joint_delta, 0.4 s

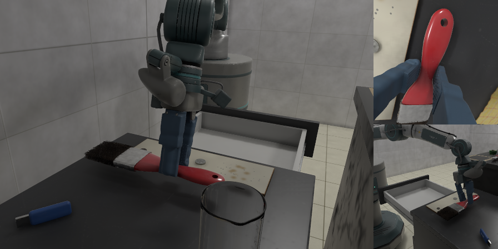R joints -29 76 30 -5 59 108, 781 387 44, 27 6 -96, 94 21 28, 27. Torso joints 19. Camera 1120 662 293, -76 -54 -36, -59 81 3

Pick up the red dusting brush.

R499492514498495502485
